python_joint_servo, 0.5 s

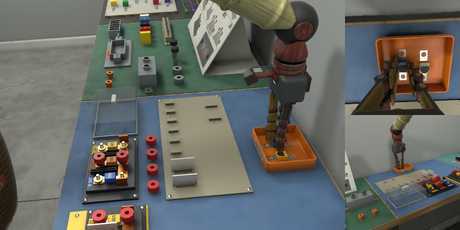R joints -14 62 16 42 0 60 1, 816 200 29, 0 0 -100, 23 -97 0, 18. Torso joints 302. Camera 696 -511 583, -15 81 -57, 99 15 -4
arm.servo_j([-0.249, 1.081, 0.285, 0.728, -0.002, 1.042, 0.023])
arm.gripper.move(0.018)
torso.move(0.302)

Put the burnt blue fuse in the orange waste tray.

arm.servo_j([-0.249, 1.081, 0.287, 0.730, -0.002, 1.037, 0.023])
arm.gripper.move(0.033)
